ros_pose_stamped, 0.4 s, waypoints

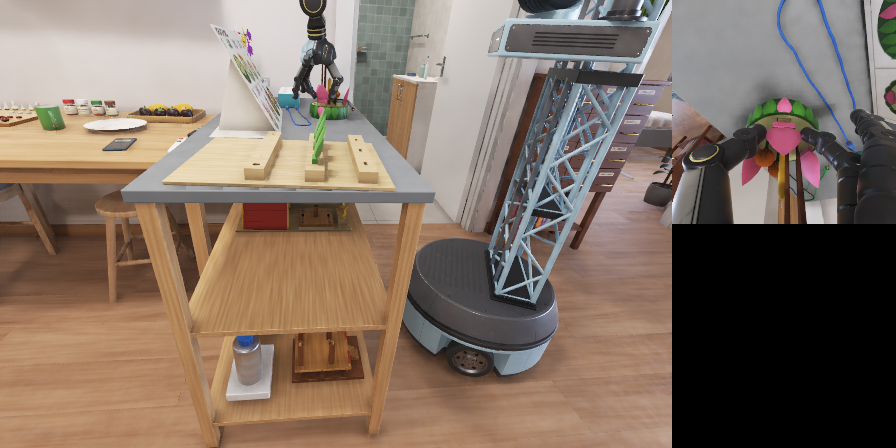R 700 72 940, -2 -28 -96, 100 -7 0, 44, tips 0 -35 175, 30 95 176, 0 32 178, -30 95 176. Base. Camera 262 1193 1072, 27 -83 -48, -94 -33 5
pose: {position: {x: 0.6997, y: 0.0717, z: 0.9397}, orientation: {x: 0.724, y: 0.675, z: -0.103, w: 0.096}}
gripper: {position: 0.0442}
thumb: {thumb_x: 0.0000, thumb_y: -0.0352, thumb_z: 0.1753}
index: {index_x: 0.0303, index_y: 0.0950, index_z: 0.1760}
middle: {middle_x: 0.0000, middle_y: 0.0322, middle_z: 0.1775}
ring: {ring_x: -0.0303, ring_y: 0.0947, ring_z: 0.1761}
base: {forward: 0.0000, left: 0.0000, turn_left: 0.000}

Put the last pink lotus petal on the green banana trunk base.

pose: {position: {x: 0.6993, y: 0.0720, z: 0.9285}, orientation: {x: 0.724, y: 0.675, z: -0.103, w: 0.096}}
gripper: {position: 0.0296}
thumb: {thumb_x: 0.0000, thumb_y: -0.0242, thumb_z: 0.1727}
index: {index_x: 0.0303, index_y: 0.0946, index_z: 0.1762}
middle: {middle_x: 0.0000, middle_y: 0.0152, middle_z: 0.1729}
ring: {ring_x: -0.0303, ring_y: 0.0954, ring_z: 0.1761}
base: {forward: 0.0001, left: 0.0000, turn_left: 0.000}
